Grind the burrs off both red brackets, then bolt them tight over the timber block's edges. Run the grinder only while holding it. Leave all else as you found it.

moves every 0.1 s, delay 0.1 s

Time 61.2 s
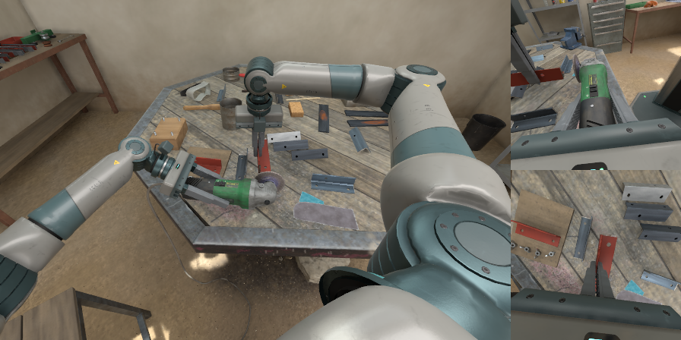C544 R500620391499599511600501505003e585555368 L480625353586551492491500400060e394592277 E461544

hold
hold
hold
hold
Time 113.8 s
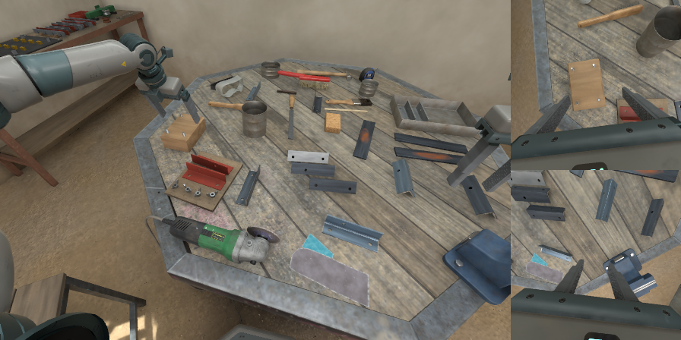C547 R613594327500600500598500481059e660545258 L427619423509594532596500473126e375550330 E511547

L485512507
hold
hold
hold
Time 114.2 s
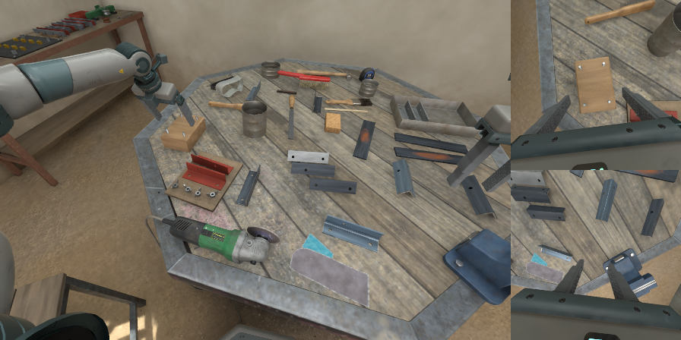C547 R613594327500600500598500481059e659545258 L423622425509594533597500474126e374551329 E511547

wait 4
L501499499
hold
hold
L501504502
L501510506
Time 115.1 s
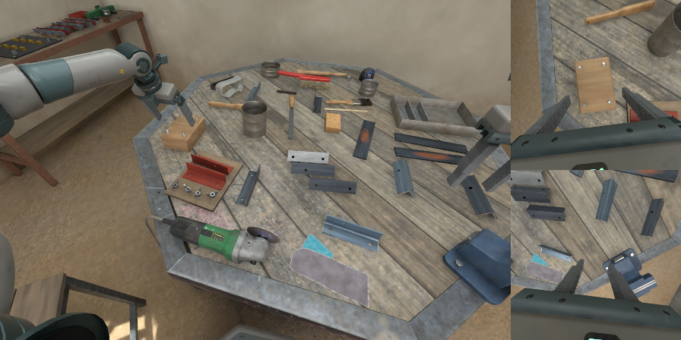C547 R613594327500600500598500481059e659545258 L423623425509594533597500474126e374552330 E511547

L502520510
L503529514501501500500
L503537515
L503540516
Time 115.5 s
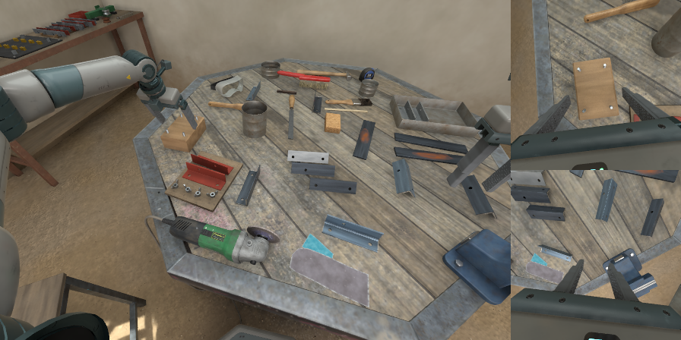C547 R613594327500600500598500481059e659545258 L424631430509594533596500473126e378556332 E511547

L503539514e522519514
L504535512
L503526509
L502518505
